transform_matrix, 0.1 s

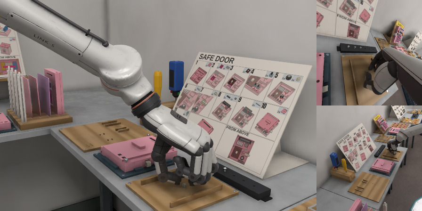R 166 -589 6, 1 0 -100, -16 -99 0, 3, tips 24 49 154, 26 85 157, 9 61 105, -14 57 94, -30 56 85. Base. Camera -509 -517 362, 97 -2 -25, -2 -100 1
matrix: 0.987 -0.163 0.006 0.166 -0.163 -0.987 -0.002 -0.589 0.006 0.001 -1.000 0.006; gripper: 0.003; thumb: 0.024 0.049 0.154; index: 0.026 0.085 0.157; middle: 0.009 0.061 0.105; ring: -0.014 0.057 0.094; little: -0.030 0.056 0.085
base: 0.000 0.000 0.000

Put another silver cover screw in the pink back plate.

matrix: 0.987 -0.163 0.005 0.166 -0.163 -0.987 -0.001 -0.589 0.005 0.000 -1.000 0.002; thumb: 0.025 0.048 0.155; middle: 0.009 0.062 0.106
